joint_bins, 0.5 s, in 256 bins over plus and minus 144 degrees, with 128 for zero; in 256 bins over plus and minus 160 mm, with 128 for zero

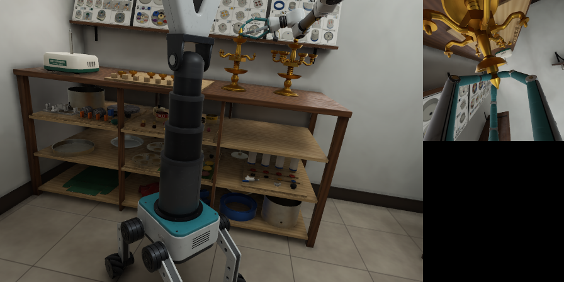R joints 85 127 -107 92 -9 65 32, 320 -607 1108, 79 52 -33, -17 69 70, 22, tips 0 -12 197, 17 8 199, -18 11 198. Torso joints 378. Base. Camera -734 568 1016, 68 -66 -33, -67 -74 10

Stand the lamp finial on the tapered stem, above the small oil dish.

128 128 128 128 128 128 128 29 126 121 130 156 137 140 110 132 134 128 128 128 128
